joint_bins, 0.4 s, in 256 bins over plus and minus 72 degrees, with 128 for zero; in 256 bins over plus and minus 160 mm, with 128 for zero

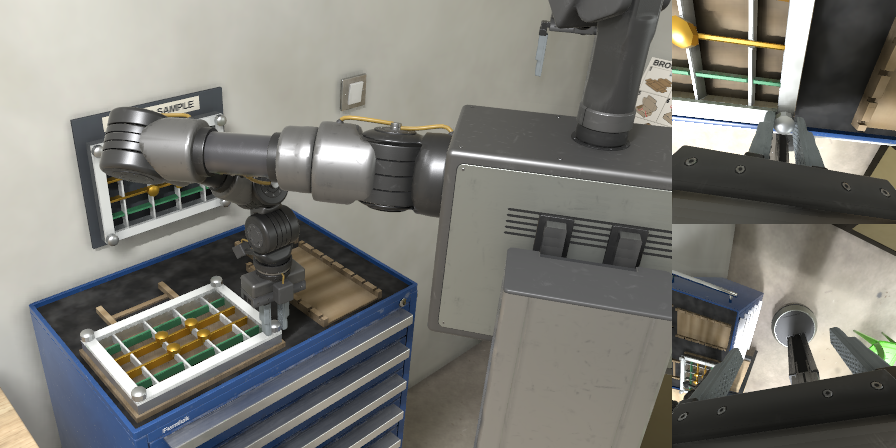R joints 143 -10 -117 69 -79 61 162, 488 11 497, 0 0 -100, 0 -100 0, 110. L joints 76 97 -116 137 -60 -26 -7, 183 480 47, 0 -1 -100, 77 -63 0, 24. Torso joints 933. Base. Camera -797 114 850, 85 22 -49, 26 -96 3

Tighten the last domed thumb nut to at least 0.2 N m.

128 128 128 128 128 128 128 255 131 128 126 129 126 128 47 1 128 128 128 128
